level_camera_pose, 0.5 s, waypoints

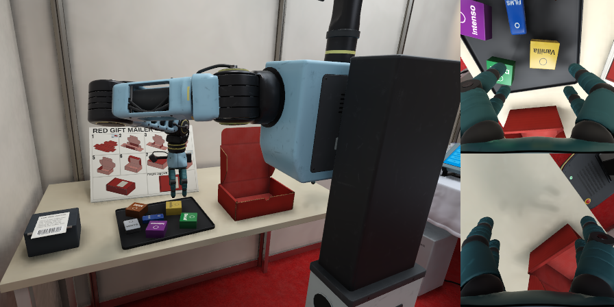R 333 367 992, 0 100 0, -36 0 -93, 112, tips 18 -66 131, 19 66 131, -19 66 131, -19 -66 131. L -170 388 864, 1 100 -1, -27 1 96, 82, tips 19 49 131, 19 -49 131, -19 -49 131, -19 49 131. Base. Camera 1273, 1 28 96, 100 -4 0
R583592498500600500464500407112t500500500i500500500m500500500r500500500 L458597466501600499473501596082t500500500i500500500m500500500r500500500 B500500500

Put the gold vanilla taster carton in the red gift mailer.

Rm500499500 L454597467500600500481500598084t500501500i500499499m500499500r500501500
